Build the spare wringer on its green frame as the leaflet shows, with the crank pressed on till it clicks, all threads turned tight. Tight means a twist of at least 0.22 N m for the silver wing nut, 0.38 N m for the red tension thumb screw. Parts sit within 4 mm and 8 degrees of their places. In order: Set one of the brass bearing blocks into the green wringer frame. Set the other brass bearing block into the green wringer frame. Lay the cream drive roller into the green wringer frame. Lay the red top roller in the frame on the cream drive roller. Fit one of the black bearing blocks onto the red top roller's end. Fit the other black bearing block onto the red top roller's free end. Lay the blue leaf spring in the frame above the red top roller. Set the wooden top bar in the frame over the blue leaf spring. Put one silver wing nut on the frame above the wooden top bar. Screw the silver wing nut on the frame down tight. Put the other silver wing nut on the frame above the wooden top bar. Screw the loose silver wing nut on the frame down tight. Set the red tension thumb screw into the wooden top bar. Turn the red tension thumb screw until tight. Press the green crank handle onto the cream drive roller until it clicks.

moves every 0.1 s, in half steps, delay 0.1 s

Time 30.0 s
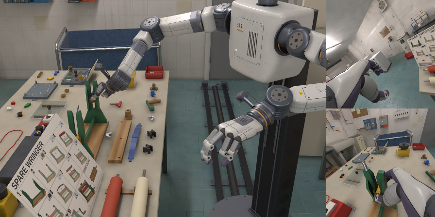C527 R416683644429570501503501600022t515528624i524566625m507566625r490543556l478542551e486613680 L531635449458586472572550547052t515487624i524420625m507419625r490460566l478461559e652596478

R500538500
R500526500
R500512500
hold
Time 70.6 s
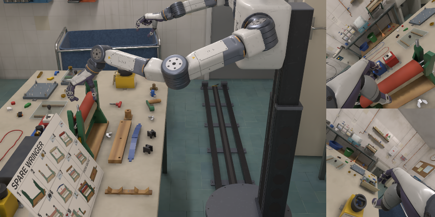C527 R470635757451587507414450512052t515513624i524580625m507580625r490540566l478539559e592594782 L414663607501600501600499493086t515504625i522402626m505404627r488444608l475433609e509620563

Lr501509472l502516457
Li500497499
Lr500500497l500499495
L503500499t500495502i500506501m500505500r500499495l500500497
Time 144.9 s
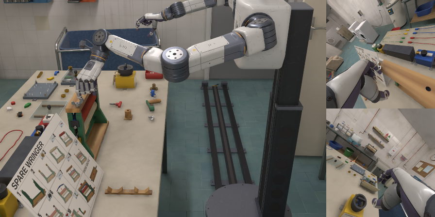C527 R470636757451587507414450512052t515513624i524580625m507580625r490540566l478539559e592594782 L425649579500600499554501584034t515488624i517421625m506456574r490460566l478461560e509611555

L485502460i498498501
L470502471i499496501
L461502484i499494500
L458502503i499494500
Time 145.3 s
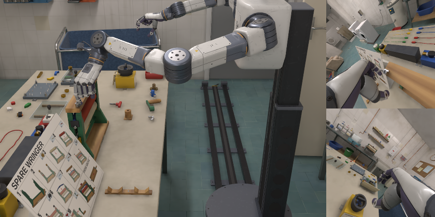C527 R471635757451587507414450512052t515513624i524580625m507580625r490540566l478539559e592594782 L423649572500600500554500584032t515488624i515424626m506456574r490460566l478461560e510610553

L461502518i500494500
L474500534
L488500541
L503500542
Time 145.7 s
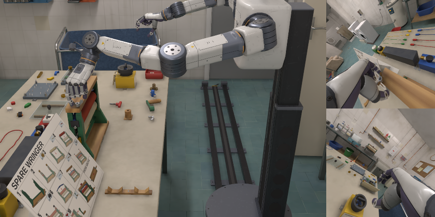C527 R470635757451587507414450512052t515513624i524580625m507580625r490540566l478539559e591594782 L416650574501600500554500584036t515488624i514416626m506456574r490460566l478461560e506608562

L519500537i501502500
L532500526i501504499
L539500511i501506499
L539500493i501507500e517510455
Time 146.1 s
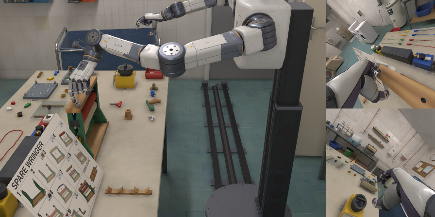C527 R470636757451587507414450512052t515513624i524580625m507580625r490540566l478539559e592594782 L419650581500600499554500584038t515488624i515413625m506456574r490460566l478461560e506609563

L536500478i500506500e516504452
L525500466i500505500
L511502458i499503500
L493502458i499500500
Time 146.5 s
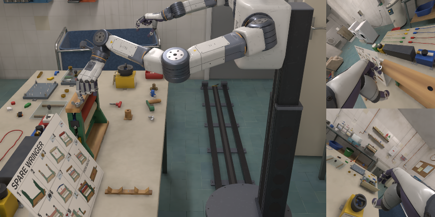C527 R470636757451587507414450512052t515513624i524580625m507580625r490540566l478539559e592594782 L425650579500600499554501584034t515488624i516421625m506456574r490460566l478461560e510611554

L478502464i498497500
L466502475i498495500
L458502489i499493500
L460502508i500493500
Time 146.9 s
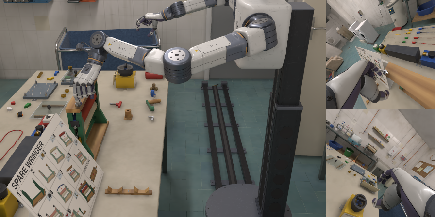C527 R471635757451587507414450512052t515513624i524580625m507580625r490540566l478539559e592594782 L423650571500600500554500584032t515488624i515424625m506456574r490460566l478461560e510610554

L465500524i500494501
L479500536
L492500541
L509500539i502501500
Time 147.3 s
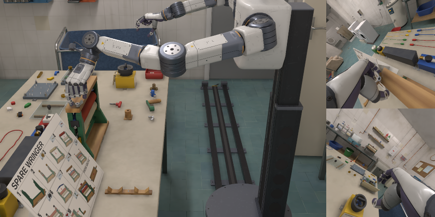C527 R470635757451587507414450512052t515513624i524580625m507580625r490540566l478539559e592594782 L416650575501600500554500584037t515487624i513415626m506456574r490460566l478461560e506608563

L523500534i502503500
L535500518i502505500
L540500505i501507500
L540500489i500507500e518510453
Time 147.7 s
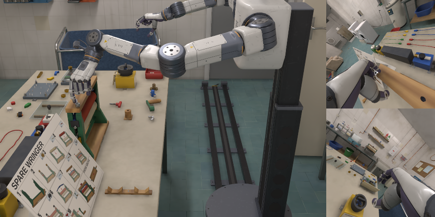C527 R470636757451587507414450512052t515513624i524580625m507580625r490540566l478539559e592594782 L420650581500600499554500584038t515488624i515413626m506456574r490460566l478461560e507610563

L534500475i500507500e518506453
L519502463i499505499e513500462
L504502457
L485502459i498499500
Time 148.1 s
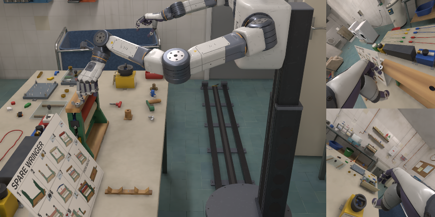C527 R470636757451587507414450512052t515513624i524580625m507580625r490540566l478539559e592594782 L426650578500600499554500584033t515488624i517422625m506456574r490460566l478461560e510611554

L473502466i498496500
L463502481i499494501
L459502497i499493500
L460502515i500494500
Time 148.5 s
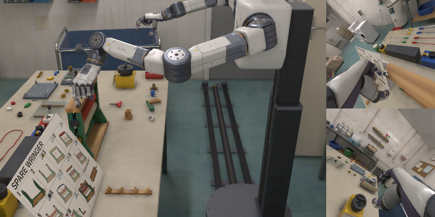C527 R471635757451587507414450512052t515513624i524580625m507580625r490540566l478539559e592594782 L422650571500600500554500584032t515487624i514423625m506456574r490460566l478461560e509610554

L469500529i500495500
L484500539
L498500542i501499501
L516500538i502502501
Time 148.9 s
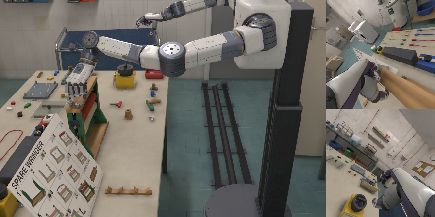C527 R470635757451587507414450512052t515513624i524580625m507580625r490540566l478539559e591594782 L416650574501600500554500584036t515487624i513416625m506456574r490460566l478461560e506608564

L529500531
L538500513i502506500
L541500499i501508500
L537500481i500508500
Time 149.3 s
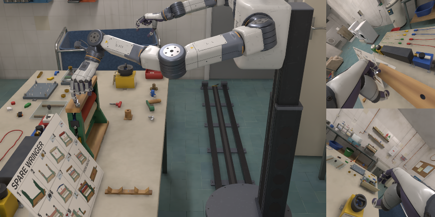C527 R470636757451587507414450512052t515513624i524580625m507580625r490540566l478539559e592594782 L421650582500600499554501584038t515488624i516413626m506456574r490460566l478461560e507610562

L527500469i499507499
L511500461e511494465
L497502458
L482502461i499498500
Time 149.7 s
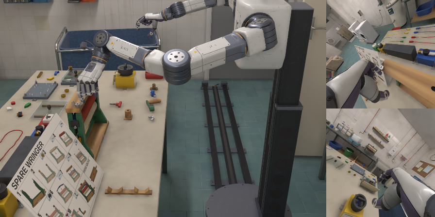C527 R470636757451587507414450512052t515513624i524580625m507580625r490540566l478539559e592594782 L426650577500600500554500584032t515488624i516424625m506456574r490460566l478461560e510612554

L468502470i498495501
L460502486i498493501
L459502501i499493501
L473500509i500494500
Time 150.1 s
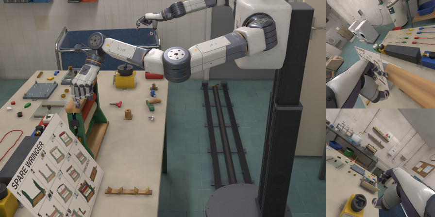C527 R471635757451587507414450512052t515513624i524580625m507580625r490540566l478539559e592594782 L421650571501600500554500584033t515487624i514423625m506456574r490460566l478461560e509610555

Li501494500
Li502494500
L492500503
Li502498500
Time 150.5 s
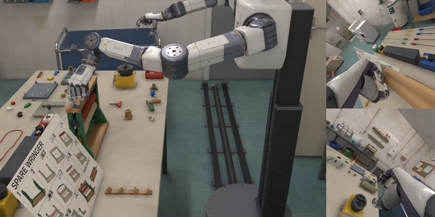C527 R471635757451587507414450512052t515513624i524580625m507580625r490540566l478539559e592594782 L418650571501600500553500584036t515487624i513417625m506456574r490460566l478461560e508609559

Li502501500
Lt500488500i501499500
Li500501500
L499498497t500489500i499501500
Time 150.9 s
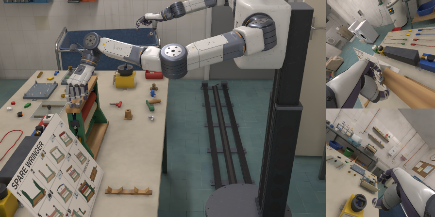C527 R470635757451587507414450512052t515513624i524580625m507580625r490540566l478539559e592594782 L418650572500600500554500584035t515485624i516413625m506456574r490460566l478461560e507608559

L497500496t500503500i499504500
L497500496t500500499i500509500m500500499r500500499l501499498
L497500496t501490497i501517499m500500497r500500497l501500497
L497498496t501484496i502519498l501500497
